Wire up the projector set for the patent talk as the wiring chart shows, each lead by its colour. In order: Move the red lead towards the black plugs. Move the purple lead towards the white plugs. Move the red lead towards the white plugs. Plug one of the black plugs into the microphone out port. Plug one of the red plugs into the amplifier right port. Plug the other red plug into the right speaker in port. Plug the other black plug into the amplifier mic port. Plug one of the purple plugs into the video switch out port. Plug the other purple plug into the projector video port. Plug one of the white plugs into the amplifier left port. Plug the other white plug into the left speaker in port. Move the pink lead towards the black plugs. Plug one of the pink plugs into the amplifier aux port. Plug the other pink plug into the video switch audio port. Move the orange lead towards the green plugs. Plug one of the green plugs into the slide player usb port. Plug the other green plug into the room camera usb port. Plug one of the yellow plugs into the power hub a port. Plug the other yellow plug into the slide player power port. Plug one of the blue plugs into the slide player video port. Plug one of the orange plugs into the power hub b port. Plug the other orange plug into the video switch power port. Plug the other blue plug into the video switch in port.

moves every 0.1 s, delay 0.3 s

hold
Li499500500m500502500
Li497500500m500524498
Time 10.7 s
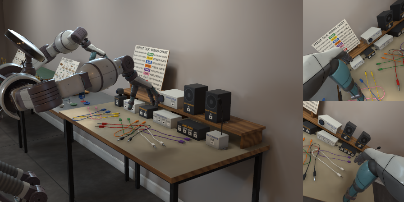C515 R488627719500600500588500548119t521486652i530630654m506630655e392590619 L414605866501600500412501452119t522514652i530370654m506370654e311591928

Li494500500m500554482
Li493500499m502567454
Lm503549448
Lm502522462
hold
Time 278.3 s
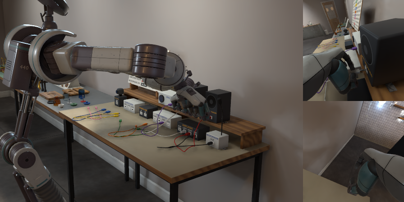C515 R556631668521597515558500419020t524530633i525586635m509554593e498549577 L547660797526593527566503425001t526459633i529431636m509444578e445583789

L505500503
L505500504
L506500505t503484493i501516490
L500501500t504481491i502519488
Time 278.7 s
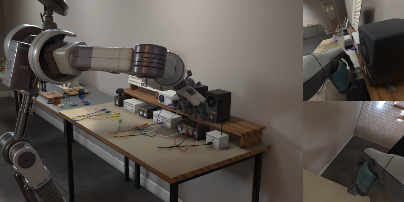C515 R556631668521597515558500419020t524530633i525586635m509554593e498549577 L548660798526593527566503425001t525459633i529431636m509444578e446583787

L499501499t504479490i502521486
hold
Li504520486
hold
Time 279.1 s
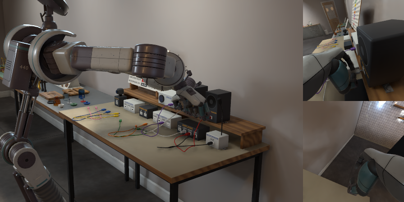C515 R556631668521597515558500419020t524530633i525586635m509554593e498549577 L549660798526593527566503425001t525459633i528431636m509444578e446583787

hold
Lt504477488i505521485
Lt505474486i506523483
Lt505472484i506526481
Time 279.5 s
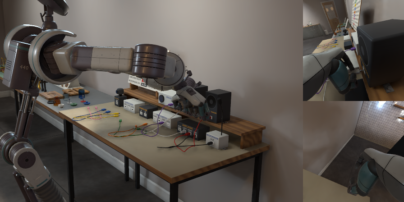C515 R556631668521597515558500419020t524530633i525586635m509554593e498549577 L549660798526593527566503425001t525459633i527431636m509444578e446583787

L499500500
hold
L501500501500499500500
L503500502500498500500
L504500503t505474486i506524482
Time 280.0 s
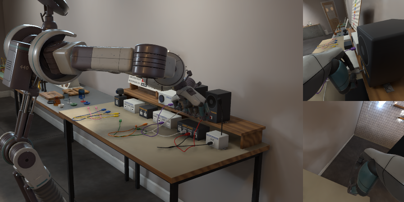C515 R556631668521597515558500419020t524530633i525586635m509554593e498549577 L548660798526593527566503425001t525459633i527431636m509444578e446583787

L506500504t505473485i506526481
L506501505i506526480
L506500506
L506500506
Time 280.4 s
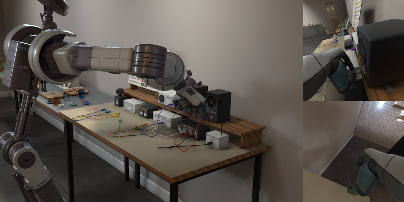C515 R556631668521597515558500419020t524530633i525586635m509554593e498549577 L549660798526593528567503426001t524459633i527430636m509444578e447583785

L507501506
L507502505
L506501506
L506500506
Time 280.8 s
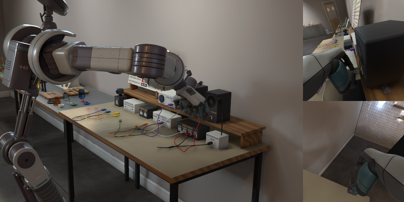C515 R556630668521597515558500419020t524530633i525586635m509554593e498549577 L551659799526593527567503426001t523459633i527430636m509444578e448583783

L507500507500499499500
L508500507t506473485i506526481
L507500506500499500500
L505500505
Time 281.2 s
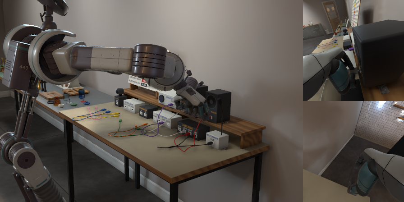C515 R556630668521597515558500419020t524530633i525586635m509554593e498549577 L552660800526593528567503426000t522458633i527430636m509444578e449583781

L504500504
L502500503
L500500502
L499500501
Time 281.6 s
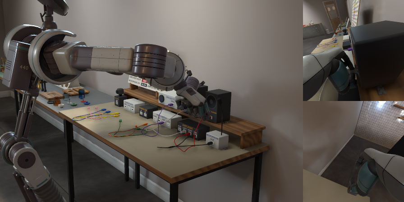C515 R556630668521597515558500419020t524530633i525586635m509554593e498549577 L554660801526592528568503427000t522458633i527430636m509444578e450583778

hold
L499500501
hold
hold
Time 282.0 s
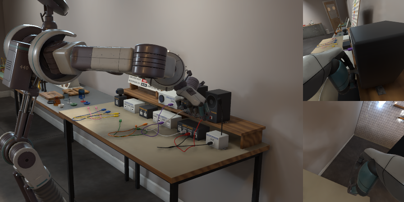C515 R556631668521597515558500419020t524530633i525586635m509554593e498549577 L554660801526592528568503427000t522458633i527430636m509444578e450583779

Lt505477487i505523484
Lt502490495i502510494
Lt500501500i500501500
Li500499500
hold
Lt501500500i500498500
Lt501501500i500497500
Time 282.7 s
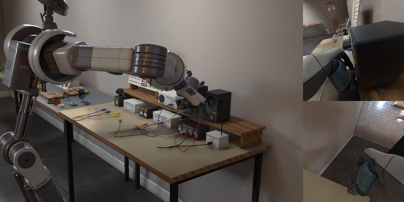C515 R556631668521597515558500419020t524530633i525586635m509554593e498549577 L553660801526592528568503427003t522460633i527430636m509444578e449583780

Lt501505500i499492499m500501503
Lt502506500i499492499m500501507
Lt502506500i499495499m500500507
Lt501501500m500500508
Lt500498500m500500507
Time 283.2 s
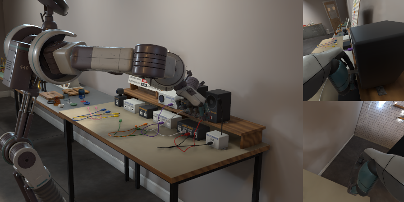C515 R556631668521597515558500419020t524530633i525586635m509554593e498549577 L553660801526592528568503427008t523463633i527424636m509445580e449583780

L500499500t500496500m500500506
L499496499m500500504
L496490497t500498500
L488484491
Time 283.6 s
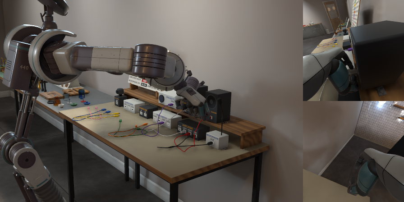C515 R556631668521597515558500419020t524530633i525586635m509554593e498549577 L553660801526592528568503427011t524465633i526421635m509446590e449583780

L479478485
L466478478
L455481472e481482540
L445489477499502501500e480469543
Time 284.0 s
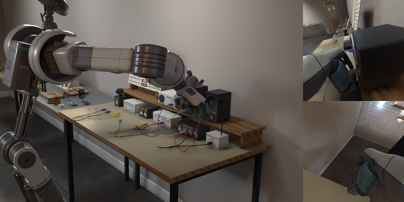C515 R556631668521597515558500419020t524530633i525586635m509554593e498549577 L550655799526592528568503427009t524463633i526421635m509446592e447580787

L440494489499503502500e478458543
L436502505498504503500e471468546
L437508516497505503500
L439511524497505504500e456500549
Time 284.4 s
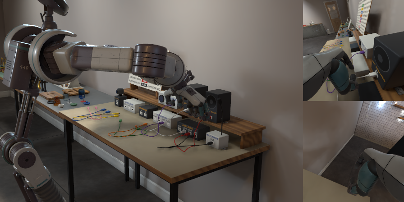C515 R556631668521597515558500419020t524530633i525586635m509554593e498549577 L532649790528592528566503425009t524463633i526421635m509446592e439568805

L441512527497506503500e453505547
L441512528498506503500
L442512528498506503500
L442511527498506503500
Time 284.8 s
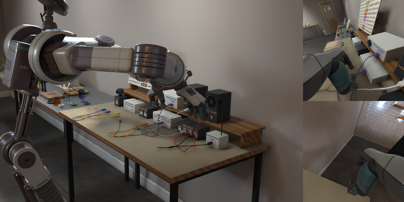C515 R556631668521597515558500419020t524530633i525586635m509554593e498549577 L508652796527593524561503421009t524463633i526421635m509446592e422566824

L442511528498506503500
L442511528498506503500
L443510528498506502500
L443510527498506502500
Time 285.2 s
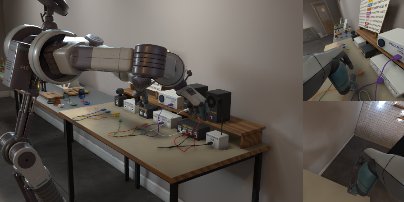C515 R556631668521597515558500419020t524530633i525586635m509554593e498549577 L484656807527594519553502415009t524463633i526421635m509446592e402564839

L442510527498506502500
L442510527499506503500e439493519
L442511528499506502500e437492516
L443512527499506502500
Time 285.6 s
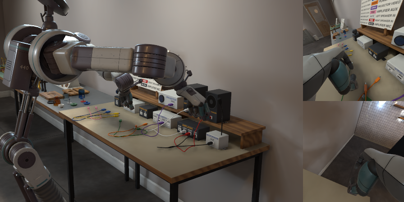C515 R556631668521597515558500419020t524530633i525586635m509554593e498549577 L461661818526596514545501411009t524463633i526421635m509446592e378563850

L443514527498506502500
L444513527499506502500
L443514527499506502500
L443515526499506503500e429496498
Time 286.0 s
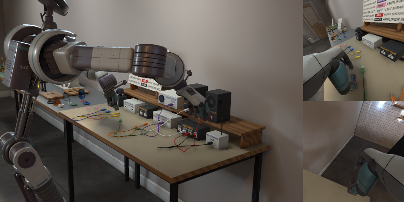C515 R556631668520597515558500419020t524530633i525586635m509554593e498549577 L438665828524596511537501407009t524463633i526421635m509446592e352561855

L445515526499506502500e424505491
L456519523499505502500e433516488
L467526518499504501500e450522488
L483525511e478518493
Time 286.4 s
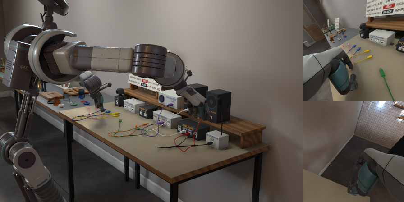C515 R556631668521597515558500419020t524530633i525586635m509554593e498549577 L416671839522597507529500404009t524463633i526421635m509446592e323561855

L496519506500501500500
L503510501
hold
hold
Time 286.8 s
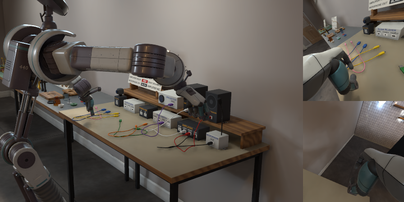C515 R556630668521597515558500419020t524530633i525586635m509554593e498549577 L404680845521598505524500403009t524463633i526421635m509446592e310567851

hold
hold
L503501502
L506503504
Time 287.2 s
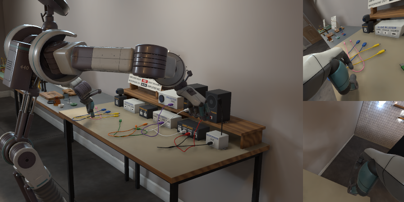C515 R556631668521597515558500419020t524530633i525586635m509554593e498549577 L405682845520598505524500403009t524463633i526421635m509446592e311568852

L510506506
L512509508
L511514507
L508517505
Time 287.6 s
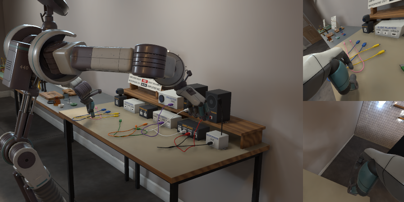C515 R556631668521597515558500419020t524530633i525586635m509554593e498549577 L406683846520598505524500403009t524463633i526421635m509446592e313568852

L503515502
L501509501
hold
L500501500
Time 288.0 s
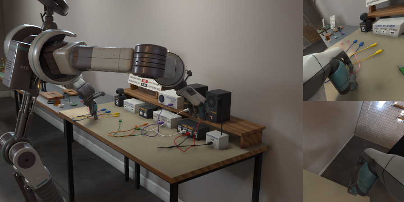C515 R556631668521597515558500419020t524530633i525586635m509554593e498549577 L410688849520598505524500403009t524463633i526421635m509446592e319571853

Lt500499499i500502499
L500501500t501495498i501506498m500500497
Lm500501496
Lt500501501i500498501m500500501
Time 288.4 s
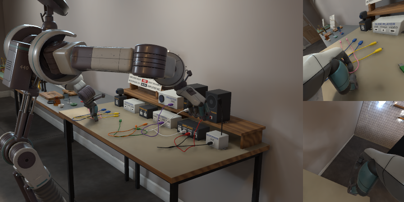C515 R556631668521597515558500419020t524530633i525586635m509554593e498549577 L410690849520598505524500403009t524462633i526421635m509446592e319571853

Lt500502502i500499502
Lt500499502i500502502
Lt500496501
Li500505500
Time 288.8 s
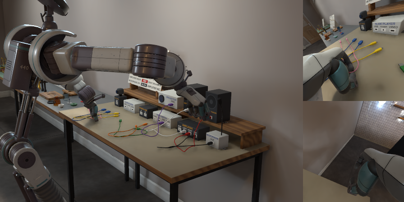C515 R556631668521597515558500419020t524530633i525586635m509554593e498549577 L410690849520598505524500403004t524460632i527424634m509446591e319571853

Lt499496500i500505500
Lt500497500i501505500
Lt500497500i501505500
Lt500497500i501504500
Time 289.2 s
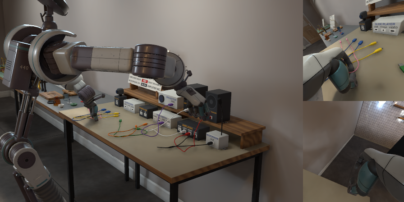C515 R556631668521597515558500419020t524530633i525586635m509554593e498549577 L410690849520598505524500403000t525457633i527428635m509446593e319571853

Lt500497500i501505499
Lt499496500i500505499
hold
Lt500496498i500504497
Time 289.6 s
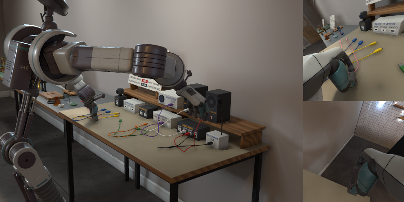C515 R556631668521597515558500419020t524530633i525586635m509554593e498549577 L410690849520598505524500403000t524454633i528433636m509446593e319571853

Lt502485492i503514491m500500497
Lt504476485i505523483m500501496
Lt504474483i506525481
Lm500500496
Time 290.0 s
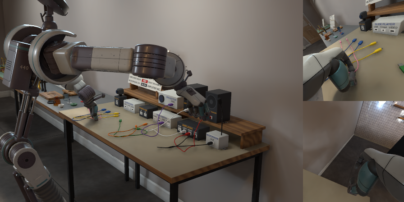C515 R556631668521597515558500419020t524530633i525586635m509554593e498549577 L410690849520598505524500403000t524452633i528436635m509446592e319571853

Lt504475484m500500496
Lm500500496
Lm500500496
Lm500500496
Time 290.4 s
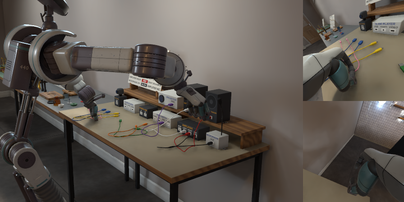C515 R556631668521597515558500419020t524530633i525586635m509554593e498549577 L410690849520598505524500403000t524451632i528436635m509446587e319571853

Lt505474483m500500496
L500501500m500500497
Lm500499497
hold
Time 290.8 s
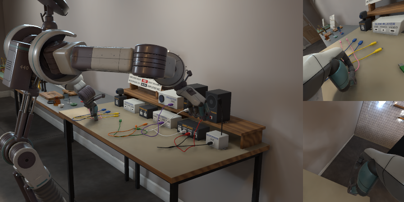C515 R556631668521597515558500419020t524530633i525586635m509554593e498549577 L410690849520598505524500403000t524451632i528436635m509446582e319571853

L500500500m500498498
L500497501
L500491502
L500481505t505476485i506524482
L499473507t504479487i505521485m500500499e487487498
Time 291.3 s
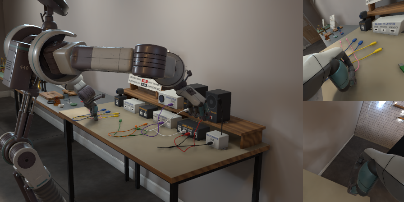C515 R556631668521597515558500419020t524530633i525586635m509554593e498549577 L410690849520598505524500403000t524451632i528436635m509444578e319571853

L499464510t503482490i504518488m500499497e482483497
L499458511t502486493i503514491e478482496
L499455512t502488494i503513492m500500499
L499454512t503486492i503514490m500501502
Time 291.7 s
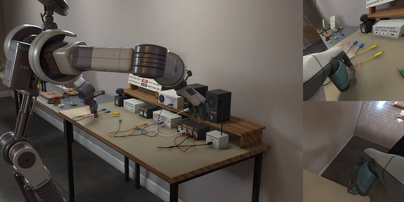C515 R556631668521597515558500419020t524530633i525586635m509554593e498549577 L410682851521598505524500403000t524451633i528436635m509444578e313566852

L500453514
L499454514t503487493i503513491
L499455515t503484491i503516489m500500501
L499456516t504481489i504518487
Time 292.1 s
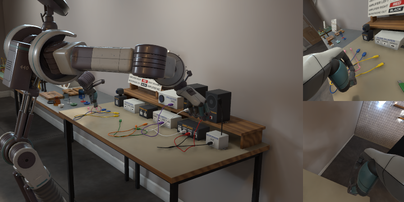C515 R556631668521597515558500419020t524530633i525586635m509554593e498549577 L410663856521598505524500403000t523452633i528436636m509444577e303561850

L499456516t504479487i504520485
L499455516t505476485i505523483
L498455516t505474483i506525480e486491494
L498455516t505473482i506526479
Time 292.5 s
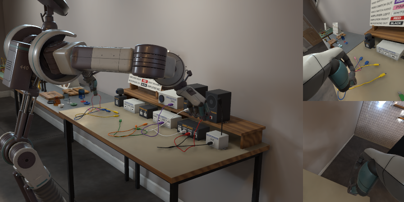C515 R556631668521597515558500419020t524530633i525586635m509554593e498549577 L409645862520598505524500403000t523451633i528436636m509444578e295558847

L499455516
L499455515
L499455512
L499454510
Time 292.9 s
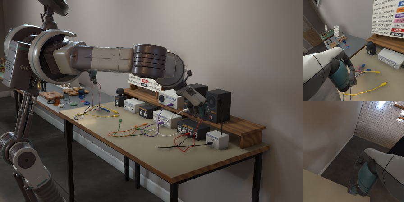C515 R556631668521597515558500419020t524530633i525586635m509554593e498549577 L408627868520598505524500403000t523451633i528436636m509444578e289555844

L500453507
L500452506
L500452505
L500452505
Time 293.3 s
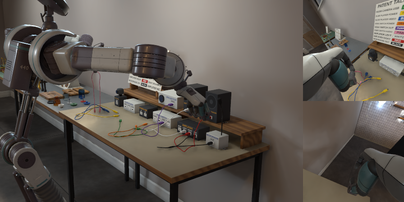C515 R556631668521597515558500419020t524530633i525586635m509554593e498549577 L408609873520598505524500403000t523451633i528436636m509444578e287553843

L500453504e504489502
L500454504e505489502
L500459504e505489502
L500467504e505491503
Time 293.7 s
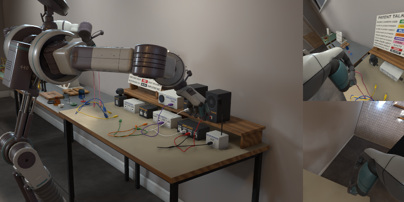C515 R556631668521597515558500419020t524530633i525586635m509554593e498549577 L408590875521598505524500403000t523451633i528436636m509444578e288550844

L500476502
L500485501
L500493501t505474483i506525480
Lt504478486i505522483m500500499
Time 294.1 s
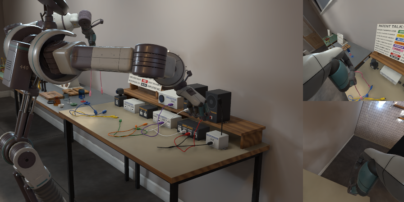C515 R556631668521597515558500419020t524530633i525586635m509554593e498549577 L407574876520598505524500403000t523451633i528436636m509444578e290546844

Lt504481489i504518487m500499497
Lt503485492i503515490
Lt503487493i503514491m500500499
Lm500501502
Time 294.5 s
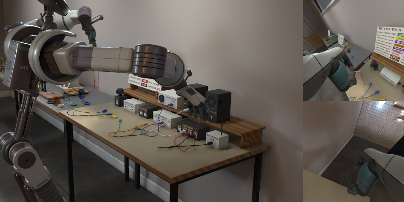C515 R556631668521597515558500419020t524530633i525586635m509554593e498549577 L407571877520598505524500403000t523451633i528436636m509444578e291546844

hold
hold
Lm500500501
hold
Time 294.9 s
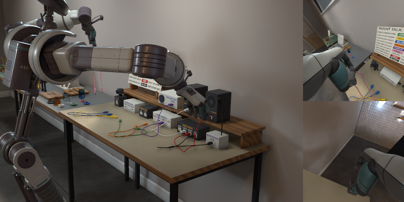C515 R556631668521597515558500419020t524530633i525586635m509554593e498549577 L407572877520598505524500403000t523451633i528436636m509444577e291546844

hold
hold
hold
hold
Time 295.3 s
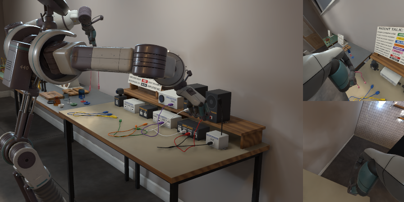C515 R556631668521597515558500419020t524530633i525586635m509554593e498549577 L407572877520598505524500403000t523452633i528436636m509444578e291546844

hold
hold
hold
hold
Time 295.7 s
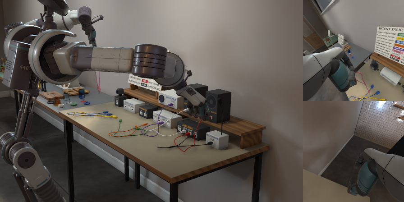C515 R556631668521597515558500419020t524530633i525586635m509554593e498549577 L407572877520598505524500403000t523452633i528436636m509444578e291546844

hold
hold
hold
hold
